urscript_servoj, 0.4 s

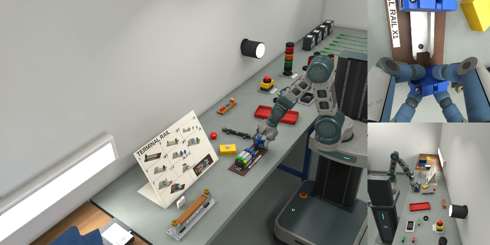R joints -1 82 8 146 4 3 54, 255 -325 851, -1 -39 -92, -71 -64 28, 21, tips 0 -20 156, 20 0 155, 0 20 155, -20 0 156. Torso joints 567. Base. Camera 1586 378 2015, -61 -57 -56, -63 77 -9
servoj([-0.0182, 1.4317, 0.1388, 2.5517, 0.0687, 0.0589, 0.9370])
rq_move(221)
set_thumb([0.000, -0.020, 0.156])
set_index([0.020, 0.000, 0.155])
set_middle([0.000, 0.020, 0.155])
set_ring([-0.020, 0.000, 0.156])
set_torso([0.567])
set_base([0.000, 0.000, 0.0000])

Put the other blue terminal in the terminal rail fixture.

servoj([-0.0679, 1.4083, 0.1657, 2.4995, 0.0997, 0.0985, 1.0074])
rq_move(245)
set_thumb([0.000, -0.002, 0.146])
set_index([-0.007, 0.000, 0.139])
set_middle([0.000, -0.007, 0.139])
set_ring([0.008, 0.000, 0.138])
set_torso([0.566])
set_base([0.000, 0.000, 0.0002])
